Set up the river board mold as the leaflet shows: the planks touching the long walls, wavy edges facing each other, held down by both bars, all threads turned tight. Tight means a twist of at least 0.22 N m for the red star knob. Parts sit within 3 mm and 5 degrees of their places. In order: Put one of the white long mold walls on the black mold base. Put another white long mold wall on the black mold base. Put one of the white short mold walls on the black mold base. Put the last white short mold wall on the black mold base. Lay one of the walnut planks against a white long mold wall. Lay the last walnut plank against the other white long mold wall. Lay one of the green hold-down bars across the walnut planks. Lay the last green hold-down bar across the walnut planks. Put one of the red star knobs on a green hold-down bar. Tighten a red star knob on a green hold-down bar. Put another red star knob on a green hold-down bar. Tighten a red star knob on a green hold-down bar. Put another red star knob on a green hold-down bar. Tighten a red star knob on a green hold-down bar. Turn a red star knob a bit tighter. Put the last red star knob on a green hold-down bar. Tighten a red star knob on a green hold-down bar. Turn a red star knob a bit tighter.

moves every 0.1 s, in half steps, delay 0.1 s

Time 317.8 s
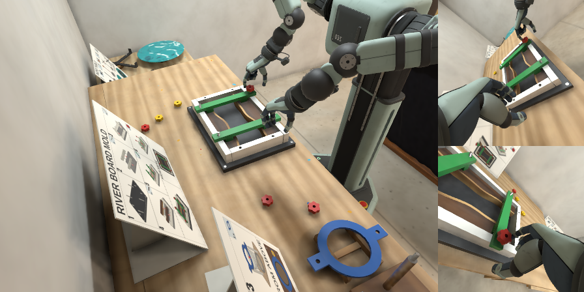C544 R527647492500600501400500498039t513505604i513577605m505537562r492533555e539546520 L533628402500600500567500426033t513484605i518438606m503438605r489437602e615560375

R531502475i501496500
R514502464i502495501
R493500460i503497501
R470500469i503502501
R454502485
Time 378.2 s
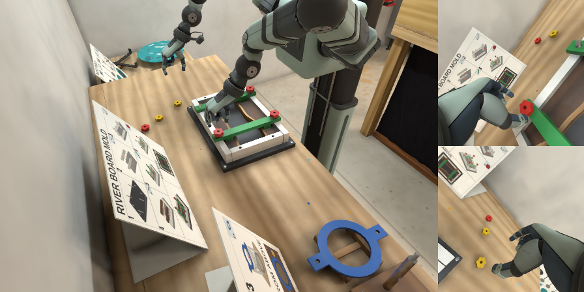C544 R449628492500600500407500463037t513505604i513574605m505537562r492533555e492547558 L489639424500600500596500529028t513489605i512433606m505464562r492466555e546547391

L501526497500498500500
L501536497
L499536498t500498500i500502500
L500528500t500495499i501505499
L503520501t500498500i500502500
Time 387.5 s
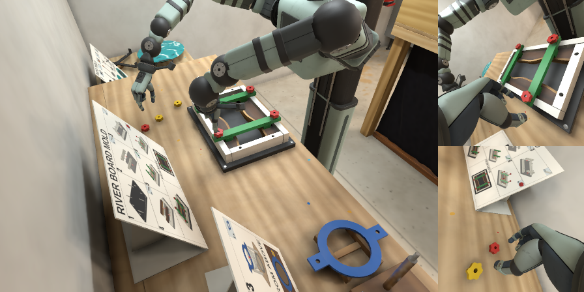C544 R421648463501600500453500412028t513511604i513568605m505537563r492534556e476570532 L487631411500600500509500400024t513486605i512435606m505463562r492466555e552553381

R475542473499480503500 L501494478500466500500
R486534485498488501500 L501494478500466500500
R494522494 L499492479500464500500
R499514498500498500500 L500492481500464500500
L501494478498464501500
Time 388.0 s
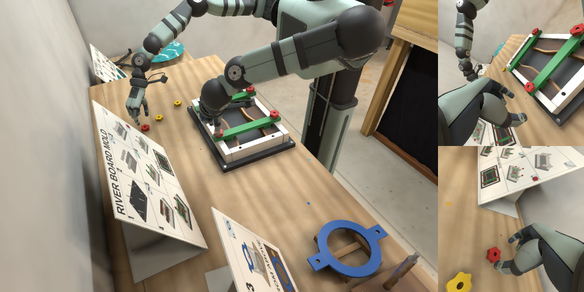C544 R417657458500600500463500407028t513511604i513568605m505537563r492534556e475580523 L487630405501600500541500409024t513486605i512435606m505463562r492466555e561555376

R502502503 L499494479499466503500
L499494482501468502500
L500496484500470500500
L500496488500478500500e511508491
L502496492500484500500e505510492
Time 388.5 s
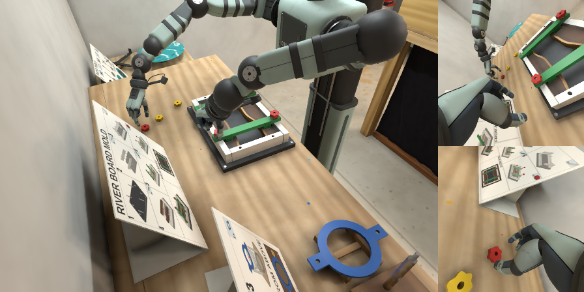C544 R417657458500600500463500407028t513511604i513568605m505537563r492534556e475581523 L486629400500600500565501424024t513486605i512435606m505463562r492466555e567556373

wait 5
R503498501 L502498503
hold
hold
hold
R502514503 L501498502
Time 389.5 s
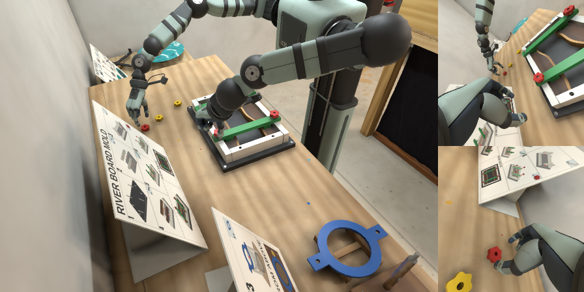C544 R417657458500600500463500407028t513511604i513568605m505537563r492534556e475581523 L486629399500600500567500426024t513486605i512435606m505463562r492466555e568557372

R500528504498500501500
R502536503
R502534503t500502500i500498500
R502528503t500503500i500497500
R501520502t500508499i500493499m500500498r500500498
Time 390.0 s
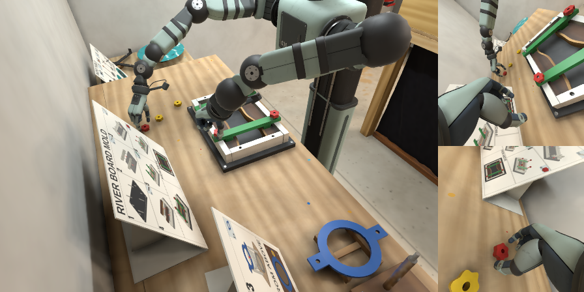C544 R416665458500600500463500407027t513512604i513567605m505537563r492534556e475587522 L486628399500600500567500426024t513486605i512435606m505463562r492466555e568556372

Rt500502500i500498500m500499500r500500499
R504502502t500504500i500496500m500500499
R504498502t500498501i500502501m500500501r500500501
Rt500502500i500498500
Rt500504500i500495500
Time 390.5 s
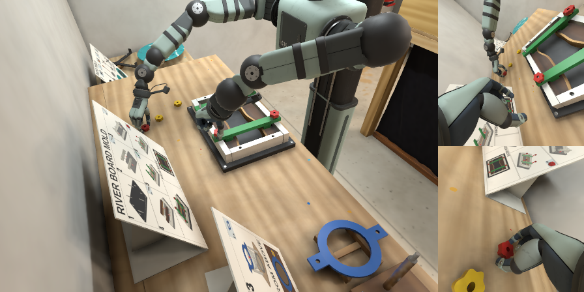C544 R416667458500600500463500407021t513516605i513563605m505537562r492534555e475588521 L486628399500600500567500426024t513486605i512435606m505463562r492466555e568556372

Rt500505500i500495500
Rt500505500i500495500
Rt500501500i500499500
Rt500505499i500495499m500500499r500500499
Rt501510497i501490497m500500497r500500497
Rt501513497i502487497
